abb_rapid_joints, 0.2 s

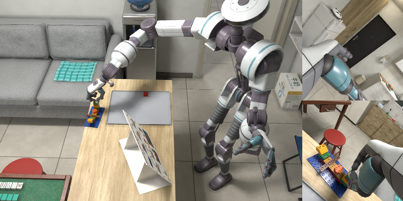R joints 75 62 -74 88 43 -54 60, 780 -485 108, -1 0 -100, 94 -35 -1, 0, tips 24 44 134, 27 72 136, 9 54 93. L joints 31 17 35 138 -11 -78 94, 542 621 524, 96 21 -16, 22 -98 0, 119, tips 21 14 152, 30 -130 154, 6 -130 154. Torso joints 519. Base. Camera 1315 1076 1616, -39 -62 -68, -85 53 0
T_ROB_R: MoveAbsJ [74.9,61.6,-73.9,87.5,43.3,-54.1,59.6], vmax, fine, tool0;
T_ROB_R: g_MoveTo 0.0;
T_ROB_R: Set_thumb [23.9,44.3,133.8];
T_ROB_R: Set_index [26.7,72.5,136.2];
T_ROB_R: Set_middle [8.6,54.3,93.4];
T_ROB_L: MoveAbsJ [31.4,17.0,35.3,138.2,-11.0,-78.1,93.5], vmax, fine, tool0;
T_ROB_L: g_MoveTo 119.0;
T_ROB_L: Set_thumb [21.4,13.6,151.9];
T_ROB_L: Set_index [29.9,-129.6,153.6];
T_ROB_L: Set_middle [5.8,-130.1,154.5];
Set_torso [518.9];
Set_base [0.0,0.0,0.0];

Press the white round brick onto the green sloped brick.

T_ROB_R: MoveAbsJ [75.8,62.5,-73.2,89.0,44.3,-55.7,59.0], vmax, fine, tool0;
T_ROB_R: g_MoveTo 10.9;
T_ROB_R: Set_thumb [23.9,35.3,133.8];
T_ROB_R: Set_index [24.7,82.5,136.2];
T_ROB_R: Set_middle [8.6,55.1,92.9];
T_ROB_L: MoveAbsJ [31.3,17.0,35.4,138.2,-10.8,-78.1,93.5], vmax, fine, tool0;
T_ROB_L: Set_thumb [21.4,13.5,151.9];
T_ROB_L: Set_index [29.9,-129.5,153.6];
Set_base [-0.1,0.0,0.0];
